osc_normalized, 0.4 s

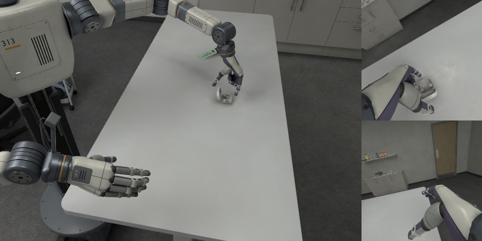R 619 17 195, -4 79 -61, 96 20 20, 96, tips 15 -12 123, 21 106 124, 4 106 125, -13 107 122, -28 104 102. L 447 597 64, -14 -36 -92, -75 -57 33, 59, tips 15 3 124, 15 -97 126, 6 -43 74, -10 -40 66, -21 -39 59. Base. Camera 1022 -173 745, -55 49 -68, 67 75 1

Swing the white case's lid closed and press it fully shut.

[0.000, 0.000, 0.000, 0.000, 0.000, 0.000, -1.00, 0.000, 0.000, 0.000, 0.000, 0.000, 0.000, 0.000, 0.000, 0.000, 0.000, 0.000, 0.000, 0.000, 0.000, 0.000, -0.001, 0.000, -0.142, -0.005, -0.004, 0.007, -0.21, 0.000, 0.000, 0.000, 0.000, 0.009, 0.000, 0.000, 0.000, 0.000, 0.000, 0.000, 0.000, 0.000, 0.000, 0.000, 0.000, 0.000, 0.000]
